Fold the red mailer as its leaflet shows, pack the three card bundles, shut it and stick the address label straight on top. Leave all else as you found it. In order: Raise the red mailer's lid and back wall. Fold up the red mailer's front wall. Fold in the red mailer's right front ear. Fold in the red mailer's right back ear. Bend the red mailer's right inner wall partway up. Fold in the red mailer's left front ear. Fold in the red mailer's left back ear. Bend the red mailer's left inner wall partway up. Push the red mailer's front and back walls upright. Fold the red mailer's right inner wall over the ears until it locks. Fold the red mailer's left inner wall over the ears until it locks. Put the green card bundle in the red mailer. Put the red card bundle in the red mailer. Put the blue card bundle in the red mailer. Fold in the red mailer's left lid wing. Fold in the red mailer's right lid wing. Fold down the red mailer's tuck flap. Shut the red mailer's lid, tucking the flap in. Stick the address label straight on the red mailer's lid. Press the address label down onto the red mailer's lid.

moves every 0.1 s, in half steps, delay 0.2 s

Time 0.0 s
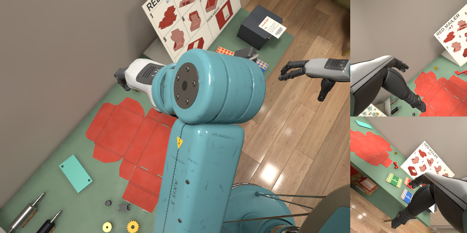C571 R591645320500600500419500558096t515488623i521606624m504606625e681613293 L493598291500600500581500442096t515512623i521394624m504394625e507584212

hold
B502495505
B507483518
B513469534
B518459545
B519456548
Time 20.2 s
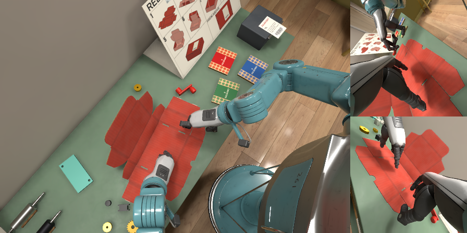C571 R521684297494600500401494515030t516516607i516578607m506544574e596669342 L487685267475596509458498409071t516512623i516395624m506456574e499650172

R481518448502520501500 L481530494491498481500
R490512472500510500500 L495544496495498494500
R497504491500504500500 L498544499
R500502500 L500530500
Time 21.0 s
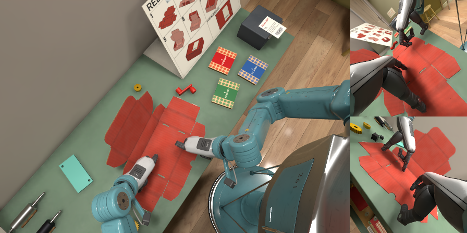C571 R517688282493600503407493535030t516516607i516578607m506544574e585678320 L481690265500600500458500409073t515514623i515395624m506456574e496648180

R494530505
R494526505 Lt500497501i500499500
R494516505
R491508503
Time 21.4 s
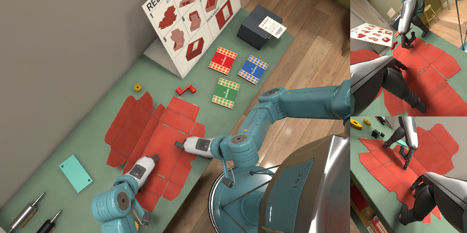C571 R517692282494600503407493535030t516516607i516578607m506544574e587679321 L481690265500600501458500409073t515514623i515395624m506456574e496648180

R487502507
R486502506 Lt500497501
R488502505 Lt500496501
hold
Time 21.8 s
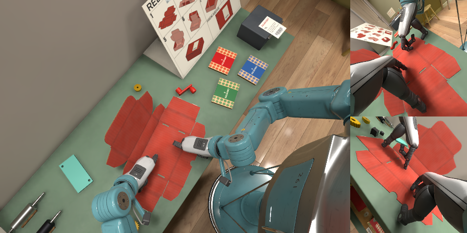C571 R515693283494600503407493535030t516516607i516578607m506544574e587679321 L481690265499600500458500409073t515513623i515395624m506456574e496648180

Rt500501500
L501524498
Lt500495502
Rt500502499
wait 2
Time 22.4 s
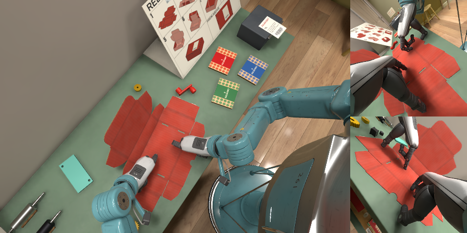C571 R515693283494600502407493535031t516515607i516578607m506544574e586679321 L480690265499600500458500409073t515513622i515395624m506456574e496648180

R492498504t500502499 Lt500495502i501499500
R492490504
R492482504 Lt500494502
R491476503t501502499 Li502499500
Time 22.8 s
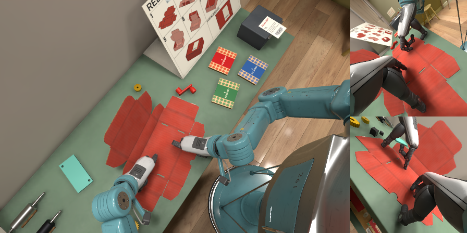C571 R515693283494600503407493535030t515516607i516578607m506544574e586679321 L480690265499600500458500409073t515513623i514394624m506456574e496648180

R486472506
R483470507t501500500
R478472510t500499500
R471474512 Li503500500
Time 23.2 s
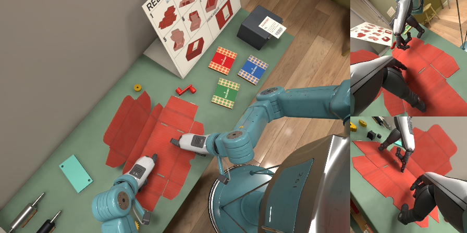C571 R513688284493600503407493535028t516517606i516578607m506544574e583677321 L480690265499600500458499409072t515512623i514393623m506456574e496648180

R466480514
R465488516t500499500 Li503501501
R464496516500498500500e481484513 L503524499498502499500t499495501
R463502518499496502500e485480522
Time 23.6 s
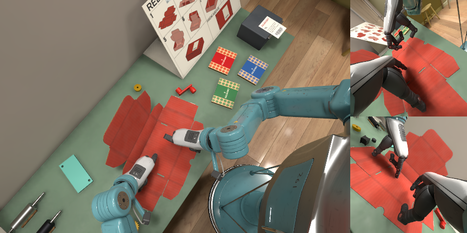C571 R508683286494600503407493535029t516517607i516578607m506544574e578675320 L480690265499600500458500409072t516512623i515393623m506456574e496648180

R465508518501492504500e496484526 Li503502501
R467514517502488507500
R474518515501486509500
R479520512501486509500 Lt498494502
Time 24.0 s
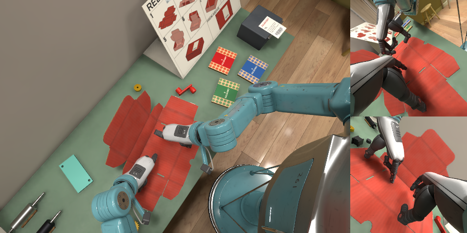C571 R500683290492600503406492532029t516516607i516578607m506544574e575671324 L480690265499600500458500409073t516513623i515394623m506456574e496648180

R487514507503486509500 Li503502501
R499502502503484511500 L503524497
R521474494501472515500 Li503502501
R542452492502458521500
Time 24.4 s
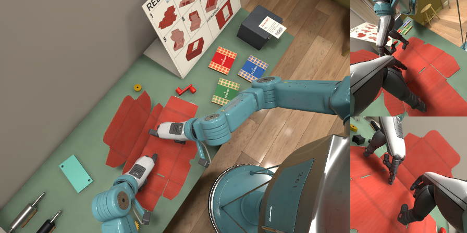C571 R496686292486599504404485522029t516516607i516578607m506544574e578671328 L480690265499600500458500409073t516513623i515394623m506456574e496648180

R564452503499448523500 Lt498494502i503503501
R576464518497444522500
R568480524498446518500
R552494523500452513500 Lt497493502i503504501
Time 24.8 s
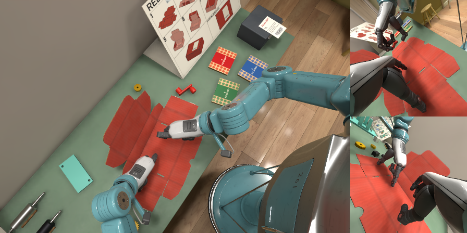C571 R504678291471596499404471495029t516516607i516578607m506544574e589669339 L480690265499600500458500409073t516513623i515394623m506456574e496648180

R540500521501456511500 Li503505502
R535500522499458508500 Li503507502
R528500517500468506500 Li503509503
R517500514498478506500 Li503510503
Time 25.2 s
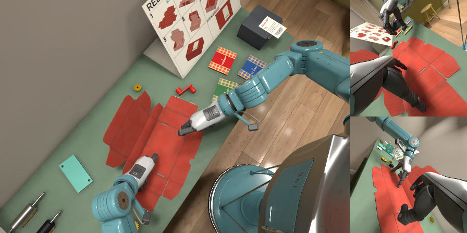C571 R516675295463592487416461462029t516516607i516578607m506544574e608658355 L480690265499600500459500409073t515513623i515394623m506456574e496648180

R506500506 Li503512504
Li503513504
Li503515504
Li503515504
